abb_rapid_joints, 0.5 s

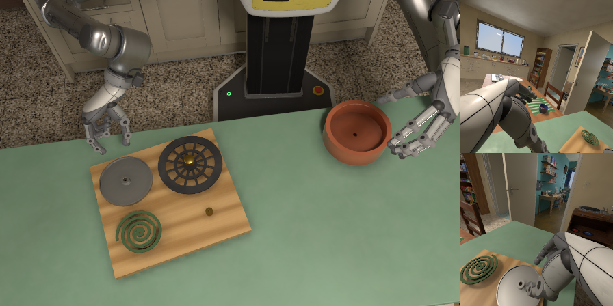R joints 19 81 -1 124 -133 95 -68, 550 -453 131, 48 15 -87, 33 -94 1, 24, tips 14 21 134, 17 76 135, 7 47 80, -11 43 71. L joints 53 29 0 124 56 -91 69, 637 110 344, 12 -78 -61, -97 2 -23, 104, tips 9 10 133, 25 -112 135, 6 -113 135, -11 -113 131. Torso joints 611. Camera 1055 -160 1025, -47 -2 -88, 2 100 -3
T_ROB_R: MoveAbsJ [19.1,80.9,-1.0,123.5,-133.1,94.8,-67.8], vmax, fine, tool0;
T_ROB_R: g_MoveTo 24.1;
T_ROB_R: Set_thumb [13.8,21.3,133.7];
T_ROB_R: Set_index [16.6,76.5,135.3];
T_ROB_R: Set_middle [6.7,46.7,80.2];
T_ROB_R: Set_ring [-10.8,42.9,71.5];
T_ROB_L: MoveAbsJ [52.7,29.1,-0.4,124.1,55.8,-90.6,68.8], vmax, fine, tool0;
T_ROB_L: g_MoveTo 103.7;
T_ROB_L: Set_thumb [8.8,9.9,133.1];
T_ROB_L: Set_index [24.9,-112.5,134.8];
T_ROB_L: Set_middle [6.5,-112.5,135.3];
T_ROB_L: Set_ring [-11.4,-113.3,131.3];
Set_torso [610.7];

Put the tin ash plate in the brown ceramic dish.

T_ROB_R: MoveAbsJ [20.8,75.2,-8.7,119.4,-140.0,92.8,-68.2], vmax, fine, tool0;
T_ROB_R: g_MoveTo 17.1;
T_ROB_R: Set_thumb [14.3,28.2,133.1];
T_ROB_R: Set_index [17.0,69.8,134.2];
T_ROB_R: Set_middle [6.7,46.8,79.3];
T_ROB_R: Set_ring [-10.8,43.8,70.4];
T_ROB_L: MoveAbsJ [52.7,29.1,-0.3,124.1,55.9,-90.6,68.8], vmax, fine, tool0;
